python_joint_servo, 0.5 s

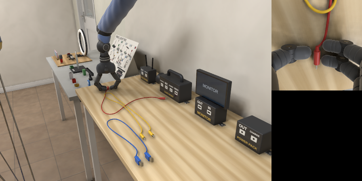R joints 79 34 -116 94 -58 -11 24, 710 -202 1, 0 0 -100, -57 82 0, 18, tips 0 -21 158, 15 19 159, -15 19 159. Torso joints 889. Base. Camera -352 -1015 558, 79 46 -40, 48 -87 -5
arm.servo_j([1.383, 0.595, -2.031, 1.647, -1.018, -0.199, 0.422])
arm.gripper.move(0.018)
arm.move_thumb(0.000, -0.021, 0.158)
arm.move_index(0.015, 0.019, 0.159)
arm.move_middle(-0.015, 0.019, 0.159)
torso.move(0.889)
base.move(0.000, 0.000, 0.000)

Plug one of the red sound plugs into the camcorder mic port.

arm.servo_j([1.380, 0.593, -2.032, 1.643, -1.016, -0.199, 0.420])
arm.gripper.move(0.005)
arm.move_thumb(0.000, -0.016, 0.158)
arm.move_index(0.015, 0.011, 0.160)
arm.move_middle(-0.015, 0.011, 0.160)
